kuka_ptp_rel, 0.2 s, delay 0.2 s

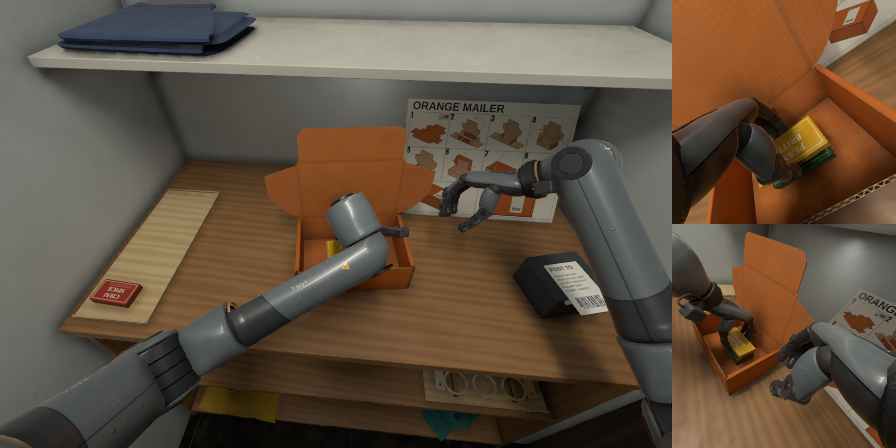R joints 19 42 2 108 76 -83 -1, 565 -241 168, -14 36 -92, 84 53 9, 30, tips 17 23 123, 26 70 125, 6 70 124, -15 71 121. L joints 38 12 -51 92 5 -86 64, 584 -40 55, -1 -1 -100, -100 -4 1, 50, tips 16 -12 124, 26 -78 125, 6 -78 125, -15 -78 121. Torso joints 640. Base. Head 0 46. Camera 131 0 596, 70 0 -72, 0 -100 0

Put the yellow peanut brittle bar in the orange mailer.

R: PTP_REL {A1 0.02, A2 0.00, A3 0.01, A4 -0.05, A5 0.02, A6 -0.01, A7 -0.02}
R: GRIP(30.6)
L: PTP_REL {A1 0.02, A2 -0.08, A3 -0.08, A4 -0.09, A5 -0.04, A6 0.01, A7 0.08}
L: GRIP(53.0)
L: SET_thumb({thumb_x 0.0, thumb_y 3.3, thumb_z 0.0})
L: SET_index({index_x 0.0, index_y -1.5, index_z 0.0})
L: SET_middle({middle_x 0.0, middle_y -2.0, middle_z 0.0})
L: SET_ring({ring_x 0.0, ring_y -1.0, ring_z 0.0})
